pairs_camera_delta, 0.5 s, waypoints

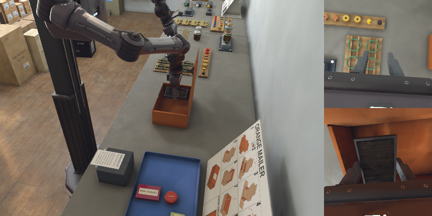R 75 -82 1348, 4 78 63, -21 62 -75, 75. L 99 -392 1541, 48 75 45, -21 60 -77, 40. Base. Camera 851, 1 -79 -62

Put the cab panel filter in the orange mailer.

R: position x=+0 y=+51 z=+39 rotation rx=-0.8 ry=-1.7 rz=+2.4 grip=+15 | L: position x=-1 y=+0 z=-2 rotation rx=+0.1 ry=+0.1 rz=+0.0 | base forward=+0 left=+0 turn_left=+0.0
